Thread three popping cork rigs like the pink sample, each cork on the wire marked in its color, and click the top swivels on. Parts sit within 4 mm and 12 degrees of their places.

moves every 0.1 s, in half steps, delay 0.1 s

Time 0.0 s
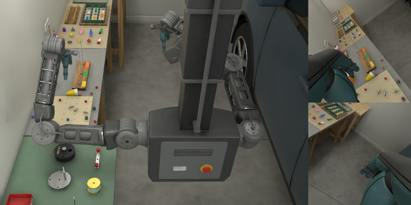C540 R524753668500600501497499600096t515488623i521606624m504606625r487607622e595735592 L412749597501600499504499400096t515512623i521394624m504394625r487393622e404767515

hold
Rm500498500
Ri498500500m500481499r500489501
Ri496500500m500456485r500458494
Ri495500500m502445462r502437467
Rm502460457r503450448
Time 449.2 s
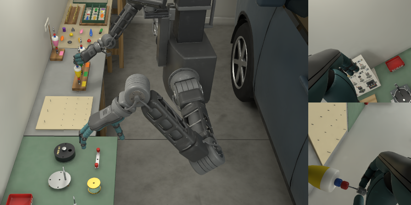C540 R400798690411540520477499403007t518530606i518559608m506544574r490540566e501711733 L470709452501600501599499516096t515512623i521394624m504394625r487393622e553727453

Rt500501500i500499500
R500500500t500504499i500498498m500500499r500500498
Rt500506498i500497497m500500497r500500497
Rt500505498i501496497
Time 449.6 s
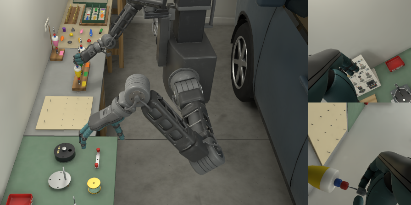C540 R399797690411540521477499403006t518530606i519557608m506544574r490540566e501711733 L470709451500600501599499516096t515512623i521394624m504394625r487393622e553727453

Rt500505499i501494498m500500497r500500497
Rm500500497r500500497
Rt500504499i501493498m500500497
Ri501493497m500500497r500501497
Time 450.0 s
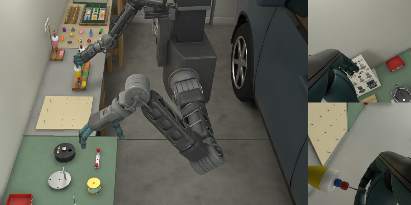C540 R399797689411540521477499403001t518534605i519556607m507544570r490540562e501711733 L470709451501600501599499516096t515512623i521394624m504394625r487393622e553727453

Rm500500497
Rm500500497r500501497
Rm500500497r500501497
hold
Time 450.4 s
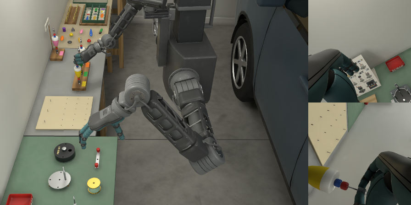C540 R400797689411540521477499403000t518535605i519556608m507544566r490541559e501711733 L470709451501600501599499516096t515512623i521394624m504394625r487393622e553727453

Rm500501497r500501498
hold
hold
R500498500
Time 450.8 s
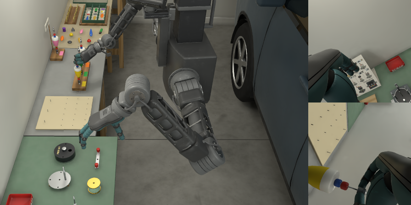C540 R400797690411540521477499403001t518535605i519556608m507545563r490543556e501711733 L470709451501600501599499516096t515512623i521394624m504394625r487393622e553727453

R498496500
R498494502
hold
hold
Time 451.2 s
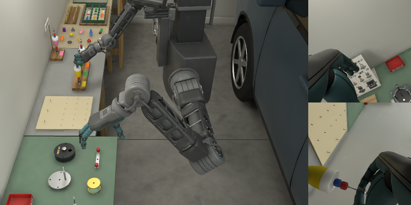C540 R400797690411540521477499403001t518535606i519556608m507545562r490543556e501711733 L471709451501600501599499516096t515512623i521394624m504394625r487393622e553727453

hold
R498498500t500502499i501496498
R500502500t499500500i500499500
Rt500498500i500502500
Rt500495501i499504500
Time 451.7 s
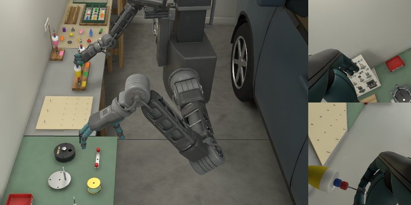C540 R400797690411540521477499403002t518534606i518557609m507545562r490543556e501711733 L470709452501600501599499516096t515512623i521394624m504394625r487393622e553727453

Rt500490501i499512499m500499503r500499502
Rt499492501m500499506r500499505
Rt499497500i499506500r500499506
Ri500501500m500500506r500499506
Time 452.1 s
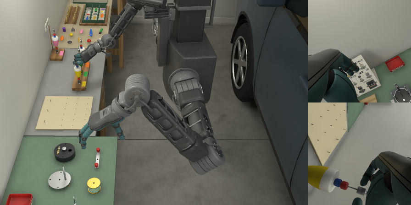C540 R400797690411540521477499403016t518525607i517568608m507544567r490542559e501711733 L470709452501600501599499516096t515512623i521394624m504394625r487393622e553727453

Rm500500506r500499505
R506500499r500499504e493486495
R514500499e493480493
R525498503m500500501e497474492
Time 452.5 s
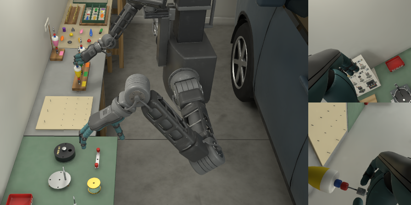C540 R400797689411540520477499403015t517526607i517568608m507544573r490540565e501710733 L470709452501600501599499516096t515512623i521394624m504394625r487393622e553727453

R533498514502504502500
R534498542503508506500
R530502574504512509500
R521502592504514511500
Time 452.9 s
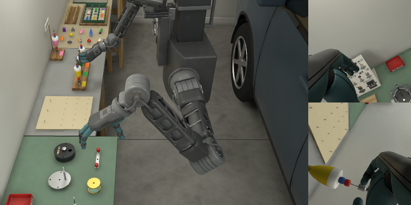C540 R407797695411537524474500404015t517526607i517568608m507544574r490540566e501704731 L470709451500600501599499516096t515512623i521394624m504394625r487393622e553727453

R510500598506516511500e501488496
R506496599506516511500
R506494599506516511500
R506494599506516511500
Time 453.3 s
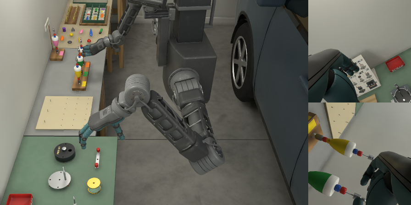C540 R409796716411529535463501407015t517526607i517568608m507544574r490540566e502701730 L470709451500600501599499516096t515512623i521394624m504394625r487393622e553728453

R503496593504516509500
R495498572503514508500
R488502547503510506500
R484502525
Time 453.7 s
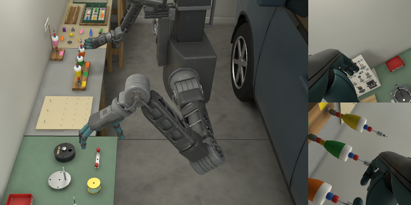C540 R409795734413522545454501411015t517526607i517568608m507544574r490540566e504703731 L470709452500600501599499516096t515512623i521394624m504394625r487393622e553727453

R486500515500502502500
R491500506
hold
hold
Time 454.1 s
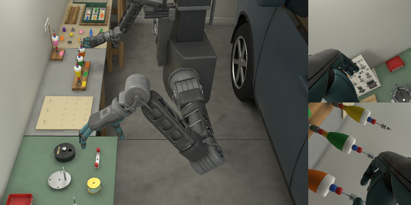C540 R406796736414521546453500412015t517526607i517568608m507544574r490540566e504705732 L470709452501600501599499516096t515512623i521394624m504394625r487393622e553727453

hold
R493502505
R481502510
R474502513
R472502513500502502500
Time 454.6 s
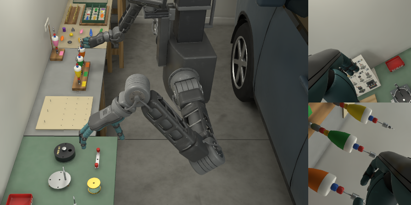C540 R405796737414521546453500412015t517526607i517568608m507544574r490540566e504707733 L470709452501600501599499516096t515512623i521394624m504394625r487393622e553727453

R478502512
R483502509e494510501
R487500506
R491500504
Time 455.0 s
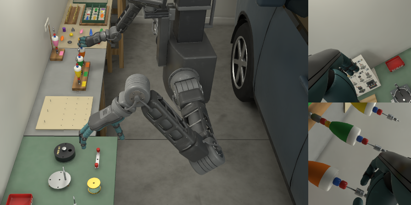C540 R400796740414520547452500412015t517526607i517568608m507544574r490540566e504711734 L470709452501600501599499516096t515512623i521394624m504394625r487393622e553727453

R496500503
hold
hold
Rt500505500i500495500
hold
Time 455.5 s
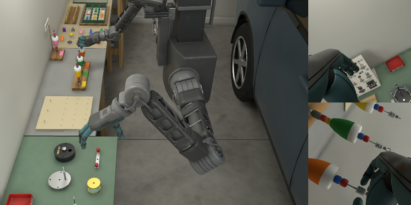C540 R399796740414520547452500412015t517526607i517568608m507544574r490540566e503711734 L470709452501600501599499516096t515512623i521394624m504394625r487393622e553727453

Ri500495500
Ri501495500
Ri501495500
Rt501502500i501495500
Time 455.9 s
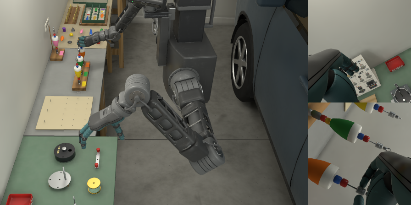C540 R399796740414520547452500412007t517531607i518562608m507544574r490540566e503711734 L470709452501600501599499516096t515512623i521394624m504394625r487393622e553727453

Rt500503500i500495500
Rt500504500i500500499
Rt500504500
Rt500500499i500497499
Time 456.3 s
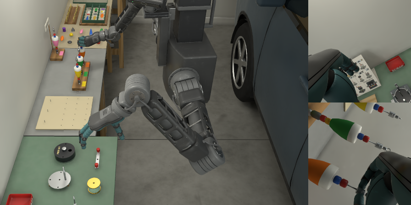C540 R399796740414520547452500412002t517534607i518558608m507544574r490540566e503711734 L470709451500600501599499516096t515512623i521394624m504394625r487393622e553727453

Rt501503497i501493497m500500498r500500498
Rt501506496i502489496m500500497r500500497
Rt501508496i502490495m500500497
R500500502m500500497r500500497
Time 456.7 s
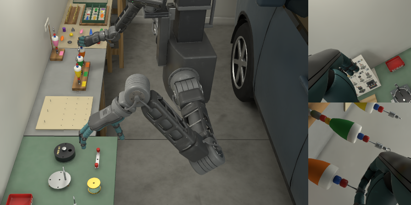C540 R399796740414520547452500412000t518535606i519556608m507544572r490540564e503711734 L470709451500600501599499516096t515512623i521394624m504394625r487393622e553727453

Rt501508496i502491495m500500497r500500497
Rm500500497
Ri501490495m500500497r500501497
hold
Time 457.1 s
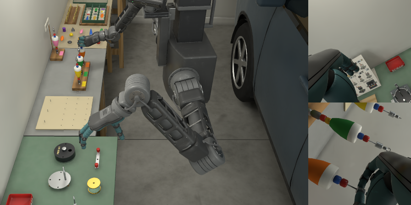C540 R398796740414520547452500412000t518536605i520556608m507544568r490540561e503711734 L470709451500600501599499516096t515512623i521394624m504394625r487393622e553727453

Rt501507497m500500497r500501497
Rt501509496i503488492r500501498
Rt502517490i505481486m500501498r500501499
R500500500t503522486i506477481r500501499
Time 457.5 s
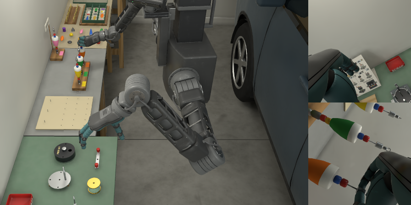C540 R399796740414520547452500412000t518536605i518556608m507544565r490542557e503711734 L470709451500600501599499516096t515512623i521394624m504394625r487393622e553727453

Rt503522486
R500502500t503523486i506476482m500500499
R502506500
R502510500
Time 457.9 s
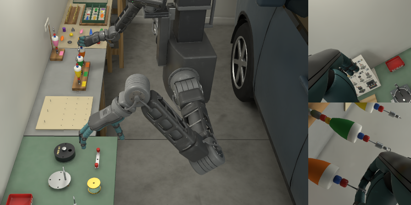C540 R398796740414520547452500412000t518537605i519555608m507545564r490543556e503712734 L470709452500600501599499516096t515512623i521394624m504394625r487393622e553727453

R500512500
R502514498
R502516498
R502516498i506476480
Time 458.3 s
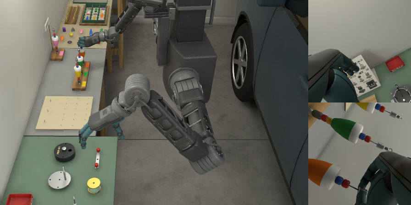C540 R398797740414520547452500412000t516537604i519555608m507545563r490543556e504713734 L470709452500600501599499516096t515512623i521394624m504394625r487393622e553727453

hold
hold
R504518497
R504520497
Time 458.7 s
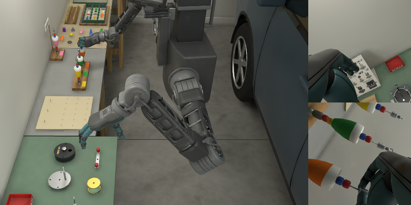C540 R398797740414520547452500412000t514537604i519555608m507545563r490543556e504713734 L470709452500600501599499516096t515512623i521394624m504394625r487393622e553727453

hold
Rt507522486i505477481
hold
hold
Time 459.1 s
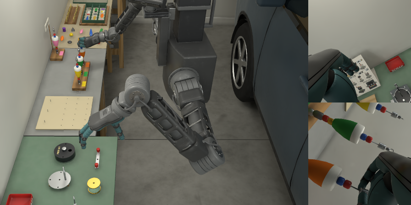C540 R398798740414520546452499412000t513537604i519555608m507545563r490543556e504714734 L470709452500600501599499516096t515512623i521394624m504394625r487393622e553727453

R501520496
R501522496
hold
hold
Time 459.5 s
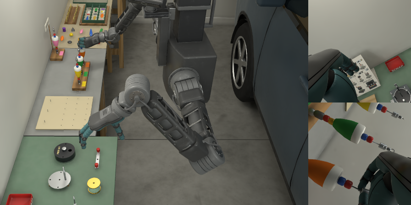C540 R398798741414520546452499412000t512538603i519555607m507545563r490543556e504715735 L470709452501600501599499516096t515512623i521394624m504394625r487393622e553727453

hold
R503522495
R503524493
hold
Rt506520488i504483489
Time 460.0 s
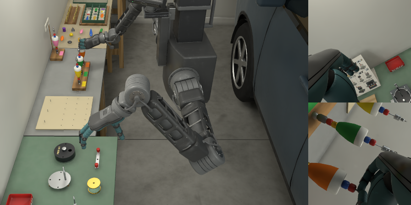C540 R398800740414520546453500412000t514540603i520549604m507545563r490543556e504716735 L471709452501600501599499516096t515512623i521394624m504394625r487393622e553727453

Rt506518490i503484489
Rt506516492i503486491m500500501
Rt505514493i502488492r500500501
Rt505512495i502491494m500500502
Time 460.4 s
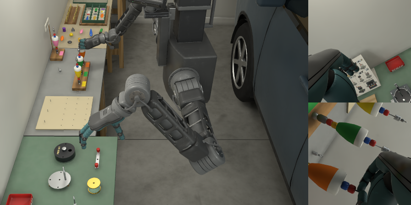C540 R399800740414520547452500412000t514539604i520549606m507545563r490543556e504716735 L471709452501600501599499516096t515512623i521394624m504394625r487393622e553727453

Rt504509496i501493496m500499502r500499502
Rt504506498i501496498m500499503r500499503
Rt504503500i500499500m500499503
Rt503502500m499500504r500499503
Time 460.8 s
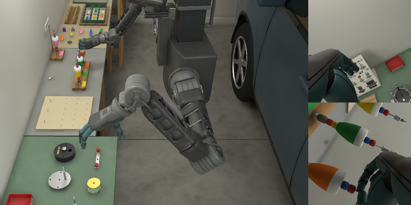C540 R399800740414520547452500412000t515539604i521549606m507544566r490542559e504716735 L470709452501600501599499516096t515512623i521394624m504394625r487393622e553727453

hold
Rm500500502r500499502
hold
Rm500500501r500500501
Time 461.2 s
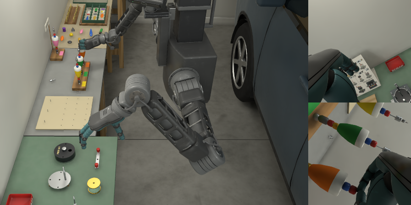C540 R399801740414520547452500412000t517538605i520550606m506543570r490541562e504717735 L471709452501600501599499516096t515512623i521394624m504394625r487393622e553727453

Rm500500501
hold
hold
hold
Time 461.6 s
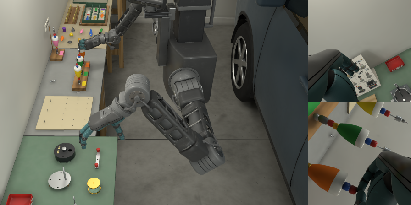C540 R399801740414520547452500412000t517538605i520550606m507543570r490541562e504717735 L471709452501600501599499516096t515512623i521394624m504394625r487393622e553727453

hold
hold
hold
hold
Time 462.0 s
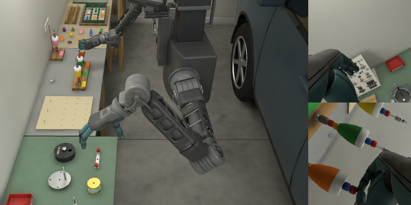C540 R399801740414520547452500412000t517538605i520550606m507543570r490541562e504717735 L471709452501600501599499516096t515512623i521394624m504394625r487393622e553727453

Rt500503499
hold
hold
hold
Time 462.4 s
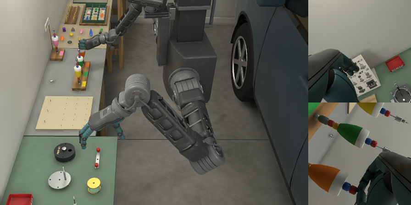C540 R399801740414520547452500412000t516538605i520550606m507543570r490541562e504717735 L471709452501600501599499516096t515512623i521394624m504394625r487393622e553727453

hold
hold
hold
hold
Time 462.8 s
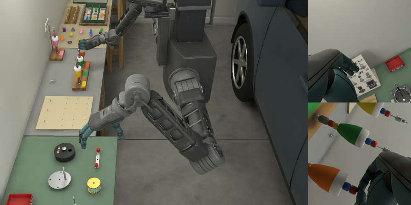C540 R399801740414520547452500412000t516538605i520550606m507543570r490541562e504717735 L471709452501600501599499516096t515512623i521394624m504394625r487393622e553727453

hold
hold
hold
hold
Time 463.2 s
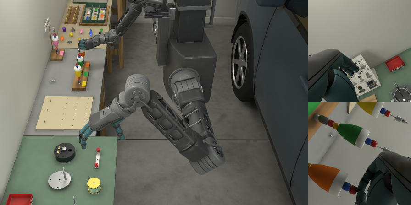C540 R399801740414520547452500412000t516538605i520550606m507543570r490541562e504717735 L471709452501600501599499516096t515512623i521394624m504394625r487393622e553727453

hold
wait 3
R496498501t500502500
R496492501t500501500i500499500
R496488501t500498500i500501500
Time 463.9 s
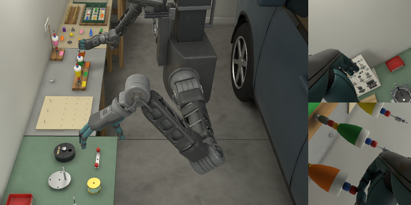C540 R399801740414521547452500412000t516538605i520550606m507543570r490541562e504716735 L471709452501600501599499516096t515512623i521394624m504394625r487393622e553727453

R494486501t500496500i500504500
R496490503t500493500i499509500
Rt500489500i498517501m500500502r500500502
Rt501490503i498512501m500500503r500500503
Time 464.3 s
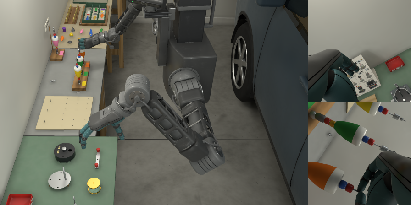C540 R398799740414520547452500412000t516534605i519554606m507543571r490541562e504715735 L470709452500600501599499516096t515512623i521394624m504394625r487393622e553727453

Rt501496502
Rt501500501
R506500497m500500501
R511498494
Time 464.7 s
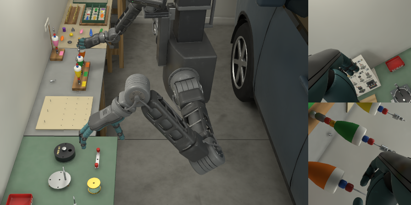C540 R398799740414520547452500412013t517527607i518566607m507543573r490541565e504715735 L470709452500600501599499516096t515512623i521394624m504394625r487393622e553727453

R521496492496504501500
R529496493492510501500r500500501
R536496497487518505500
R539494501481526508500
